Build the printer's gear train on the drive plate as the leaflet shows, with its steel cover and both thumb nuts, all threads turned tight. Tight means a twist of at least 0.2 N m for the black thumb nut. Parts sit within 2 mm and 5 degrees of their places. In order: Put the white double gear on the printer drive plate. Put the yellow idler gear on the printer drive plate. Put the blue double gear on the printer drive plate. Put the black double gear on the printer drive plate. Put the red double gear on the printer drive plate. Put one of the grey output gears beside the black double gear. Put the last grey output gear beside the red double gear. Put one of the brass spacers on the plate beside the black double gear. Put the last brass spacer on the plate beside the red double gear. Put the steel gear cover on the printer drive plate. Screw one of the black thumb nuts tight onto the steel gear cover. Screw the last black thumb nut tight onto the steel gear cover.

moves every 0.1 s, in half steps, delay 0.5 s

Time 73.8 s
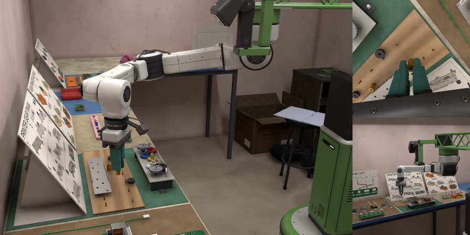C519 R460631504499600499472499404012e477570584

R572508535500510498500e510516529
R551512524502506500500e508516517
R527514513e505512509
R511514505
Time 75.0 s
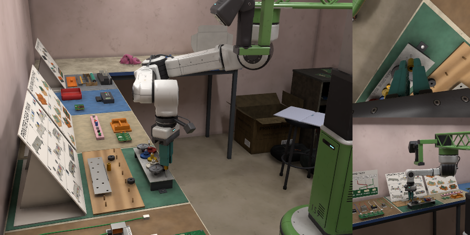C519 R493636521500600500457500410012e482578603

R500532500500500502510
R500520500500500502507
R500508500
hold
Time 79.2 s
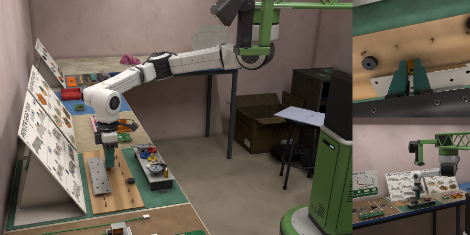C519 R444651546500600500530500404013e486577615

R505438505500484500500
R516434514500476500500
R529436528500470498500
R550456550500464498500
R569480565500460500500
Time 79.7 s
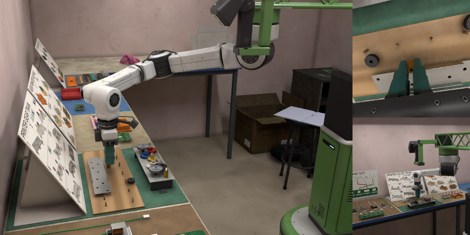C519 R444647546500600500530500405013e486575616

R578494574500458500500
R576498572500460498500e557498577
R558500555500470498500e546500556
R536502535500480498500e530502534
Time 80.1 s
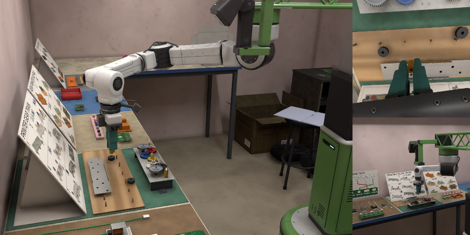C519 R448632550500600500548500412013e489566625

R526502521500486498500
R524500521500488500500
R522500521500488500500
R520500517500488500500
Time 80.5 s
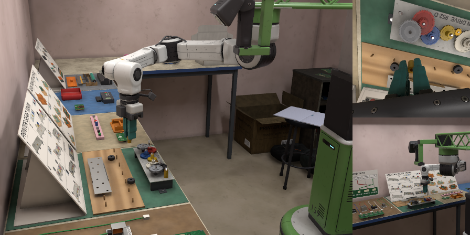C519 R464631565500600500571500430013e500565641

R520502517500490500500
R525504523502492502500
R525504529504496502500
R516500520
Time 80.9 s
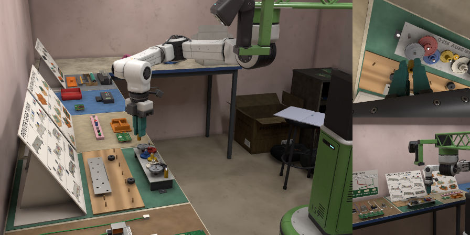C519 R469631570500600500578500438013e504564646

Re479342471
Re458264428
hold
hold
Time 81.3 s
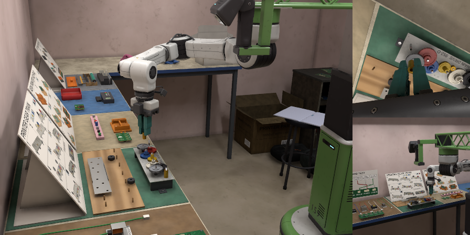C519 R474632575499600501582501443013e508561650

hold
R500492498e506518515
R500486498e509530521
R502490500e508524517
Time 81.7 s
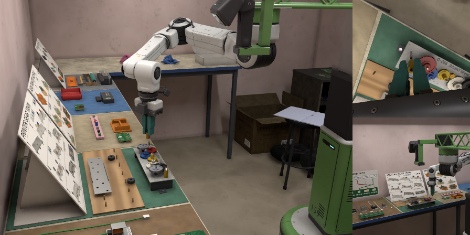C519 R476632576499600502583502444013e504533642

hold
R500500500
R500504502
R500508502
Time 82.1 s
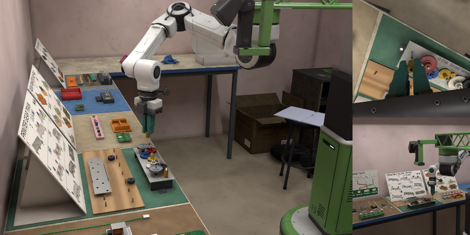C519 R475631576499600501582502443013e505535644

R500510500
hold
R500502500
hold
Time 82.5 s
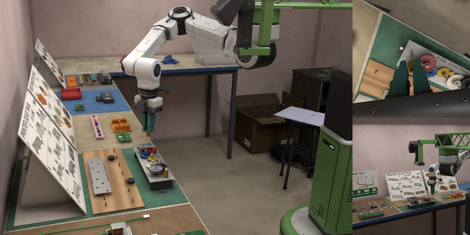C519 R475630576499600501582502443013e505536644

hold
hold
R500492500
R500486498
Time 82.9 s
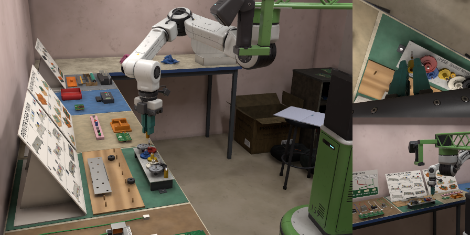C519 R475632576499600501582502443013e505537644

R500488498
hold
R500500500
R500504500
R500508500
R500510500
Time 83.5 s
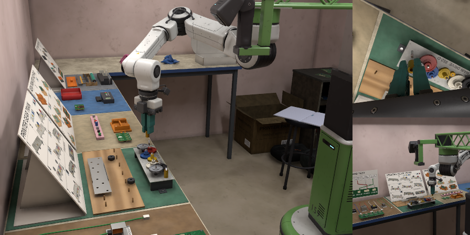C519 R475630576499600501582502443013e505536644

R500506500
hold
hold
R500492500
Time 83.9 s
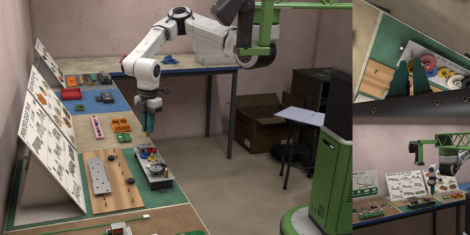C519 R475631576499600501582502443013e505536644

R500486500
R502488502
Re507510511
R502500502
R502504500
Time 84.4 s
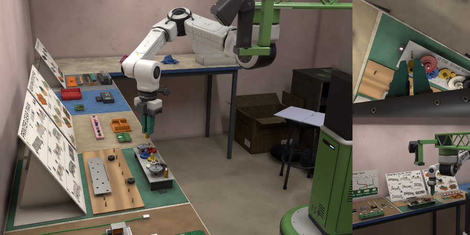C519 R475632576499600501582502443013e504537644

R502508500
R500510500
R500506500
hold
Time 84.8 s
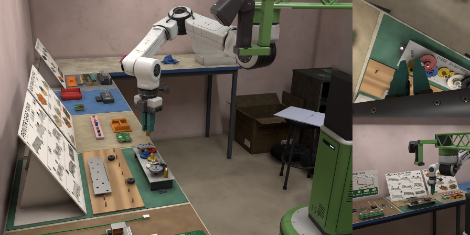C519 R475630576499600501582502443013e505537645

R500500500
hold
hold
R500492500
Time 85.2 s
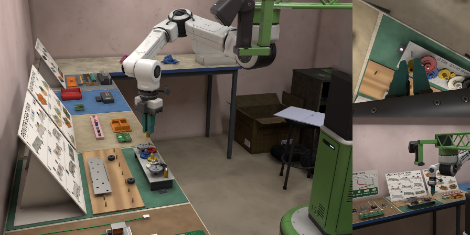C519 R475632577499600501582502443013e505539645

R500486500
R500488500e507510511
R498494500e505528511
R498502500e501524506
R500504500
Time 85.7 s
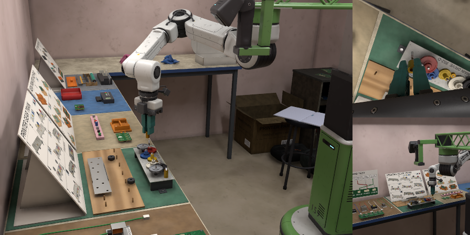C519 R475631577499600501582502443013e505539645

R500508500
R500510500
hold
hold
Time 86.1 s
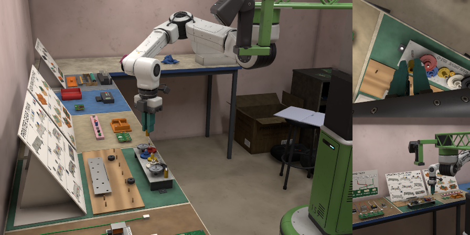C519 R475630576499600501582502443013e506541646

hold
R500492498e499486496
R502486498e500476496
Re500480496
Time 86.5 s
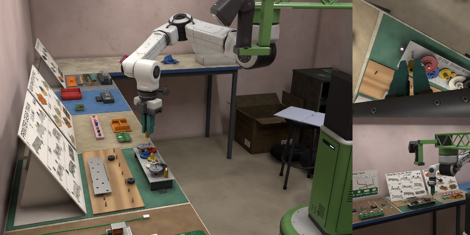C519 R475632577499600501582502443013e506543647

R504496499
R502500498
R500504500
R500508500
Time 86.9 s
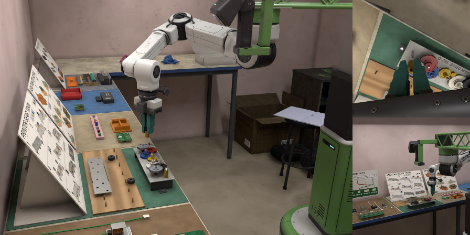C519 R475630576499600501582502443013e506540646

R500510500
hold
R500502500
hold
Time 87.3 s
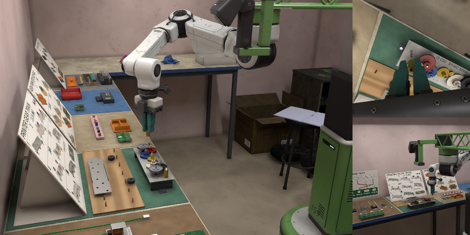C519 R476630576499600501582502443013e506539646

hold
R504502502498512500500
R506506503496524498500
R505508505496528498500
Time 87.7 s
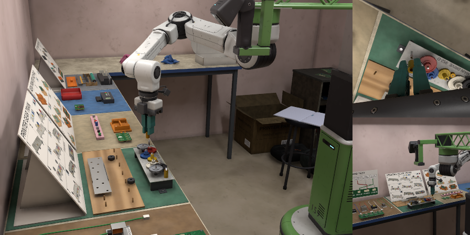C519 R475632576499600501582502443013e505540645

R505508505498526500500
R503504504500518500500
hold
hold
hold
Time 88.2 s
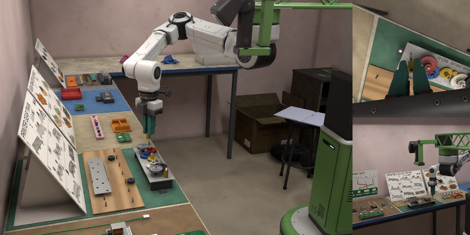C519 R476633576500600500576500434013e506541646

R500502500
R502504500502498500500
R502508500
R500510500
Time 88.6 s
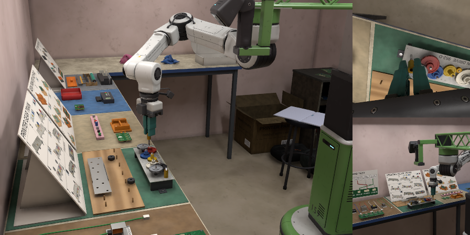C519 R477634577500600500568500427013e506542647

R500508502
hold
hold
hold
R500514500
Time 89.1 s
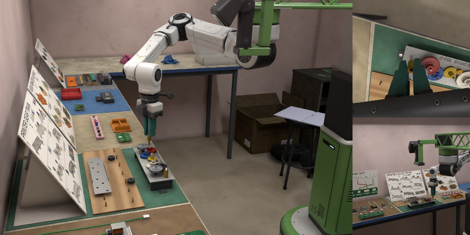C519 R477635577500600500569500428013e506543647

R500528500
R500536500
R500536500500500500510
R500528500500500500507
hold
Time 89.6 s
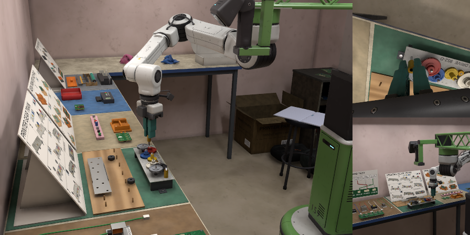C519 R477636577500600500569500428013e506544647

R502500500
hold
hold
hold
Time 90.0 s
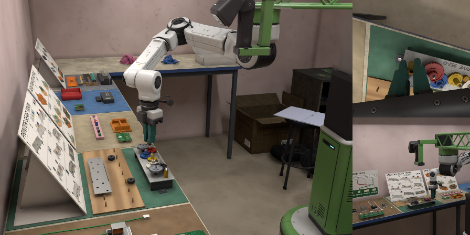C519 R477643577500600500569500428013e504548646

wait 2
R500482500
R497466496500506500500
R480464479500528500500
R463474459500554500540
R445484441500576500540
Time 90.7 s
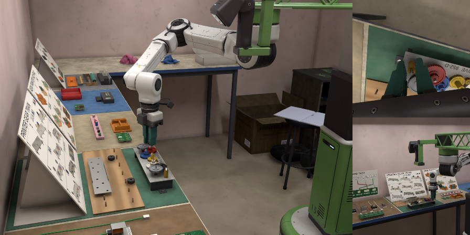C519 R477643577500600500569500428020e504548646

R436494430500590500540
R431500423500596500540
R429500423500598502538
R429498425500598502500
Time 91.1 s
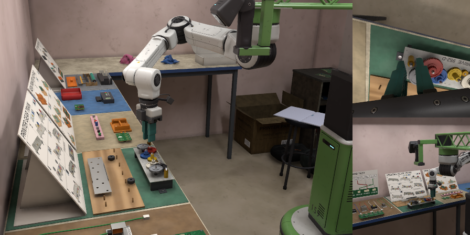C519 R475638576500600500563500422020e504545645

R431498425500598502500
R431500425500598502500
R433502425500596502500
R438514434500588502500
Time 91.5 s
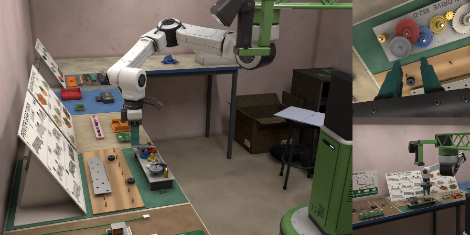C519 R460637560501600500497500400043e490548628

R448528445500578502500
R468538466500554502500
R486538484498530502500
R496524498498512502500
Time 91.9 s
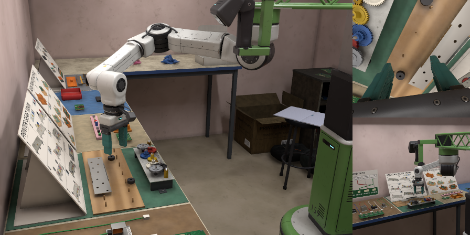C519 R447636546500600500439501421068e483550615

R500510502500504502500
R500500502
hold
hold
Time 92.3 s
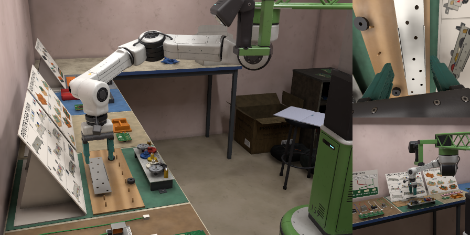C519 R437642534500600500406501467068e478557599

R500510500
R500522500
R500530500
R500528500
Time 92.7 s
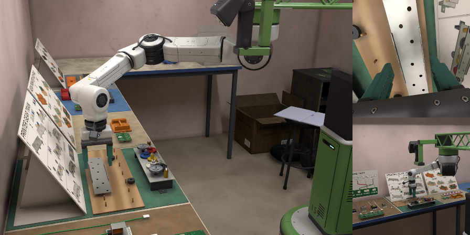C519 R436645534500600500405500470068e478558599

R502524500
R502520500
R500512500
hold
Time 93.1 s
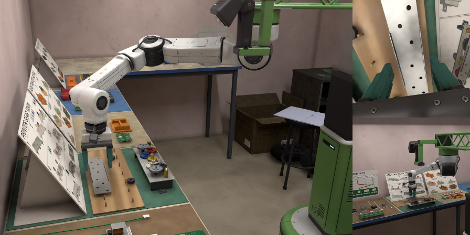C519 R436649534500600500405500470068e478560599

R500500500
R500500500500500500460
R500500500500500500460
R500500500500500500460
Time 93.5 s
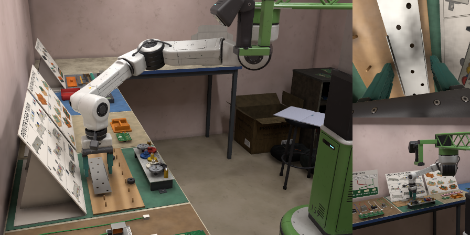C519 R436653534500600500405500470068e478563598

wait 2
R500498500500500500460
R500498500500500500460
R500498500500500500490
R502498500500500500490
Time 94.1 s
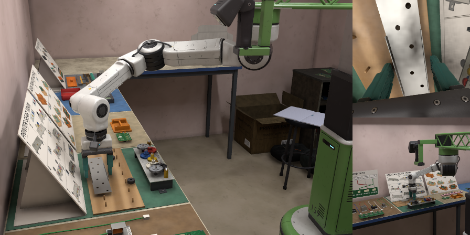C519 R436653534500600500405500470061e478563598

R502498500500500500490
hold
hold
hold
hold
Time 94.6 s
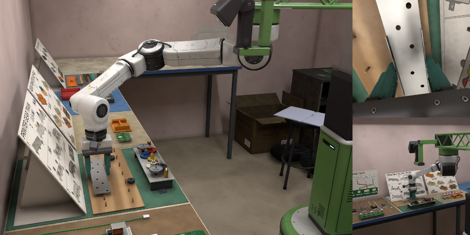C519 R436653534500600500405500470052e478563598

hold
R500480500
R500460500
R504444502
R514438504
R537440511
R562450520
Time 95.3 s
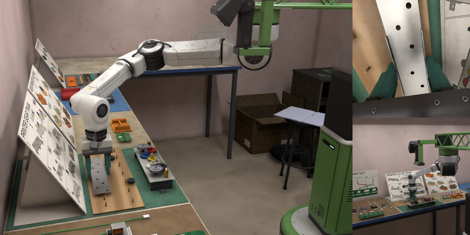C519 R436652534500600500405500470052e478562598

R583472526500500498500
R597490530
R605498531
R605498533
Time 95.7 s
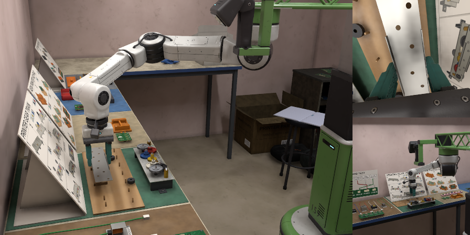C519 R440640535499600500405499470052e479554602

R603500533
R595502530
R576506521
R553510514
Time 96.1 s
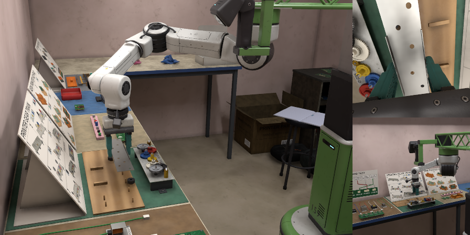C519 R459637541500600500405500470052e483547614

R525508507
R510502503
hold
hold
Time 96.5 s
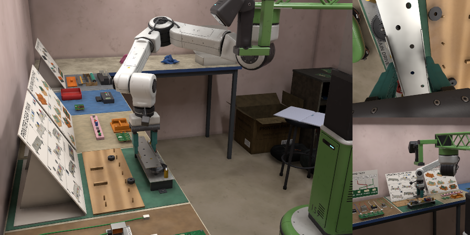C519 R476637546500600500405500470052e486544620

hold
R500502500
R500508500
R500510500
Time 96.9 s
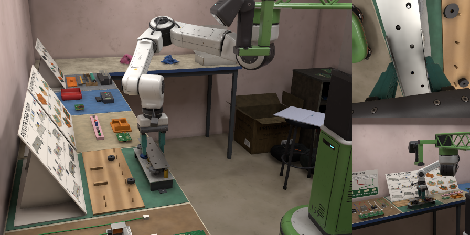C519 R481638548500600500405500470052e487544622

R500510500
R500508500
R500508500
R500504500
hold
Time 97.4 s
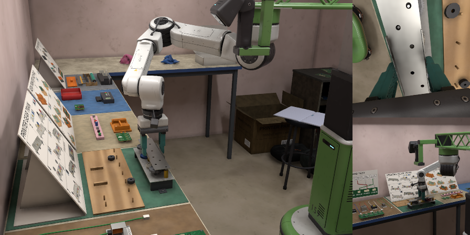C519 R481640548500600500405500470052e487545622

R500500500
hold
hold
R502500500500500500510
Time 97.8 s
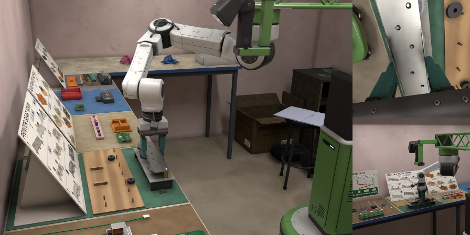C519 R481642548500600500405500470052e487546622

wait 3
R500500500
hold
R500490500
R500474500
R489464505500490500500
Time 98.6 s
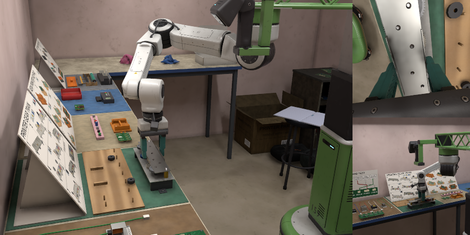C519 R481642548500600500405500470057e487546622

R470464514500470500500
R445474525500448500475
R423486533500428500500
R411496539500418500500
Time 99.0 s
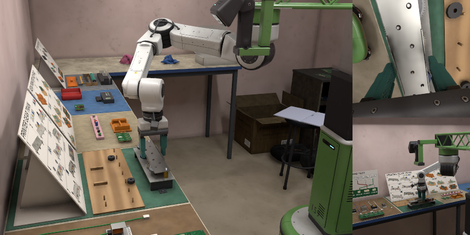C519 R481640548500600500405500470062e487545622

R406500543500414500500
R406502543500414500500
R409508539500416500500
R421520535500420502500
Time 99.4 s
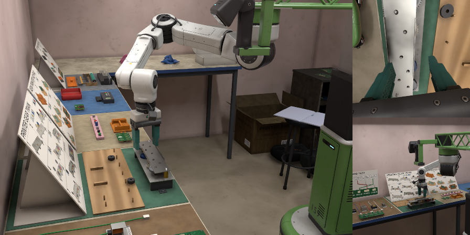C519 R473634551500600500416500446062e489542625

R441540525500428502500
R464550516500444500500
R483548506500466500500
R496534503500484502500
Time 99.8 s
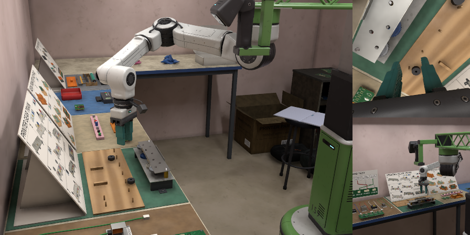C519 R451635561501600500470500405037e490547628

R500516500500494502500
hold
R500498500
hold
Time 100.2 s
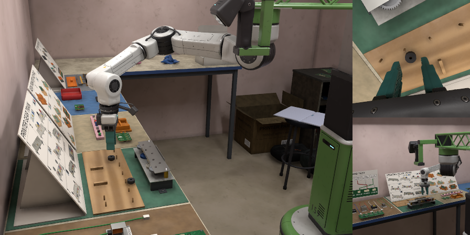C519 R442643565501600500508500400037e489554627

R500500500
R500510500
R500520500
R500526500
R500528500
R500526500
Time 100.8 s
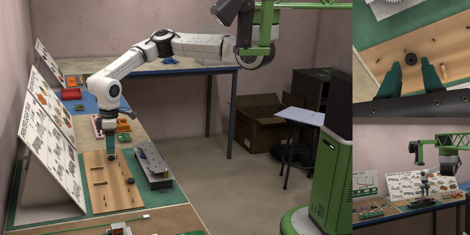C519 R442646565500600500513500401037e489557626

R500520500
R500510500
hold
hold
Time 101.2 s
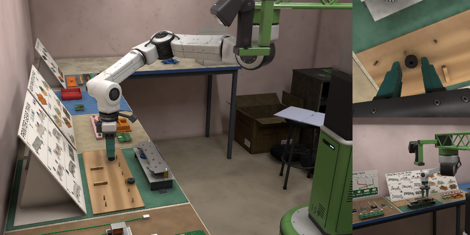C519 R442650565500600500513500401037e488560625

R500498500500500500463
hold
R500500500
hold
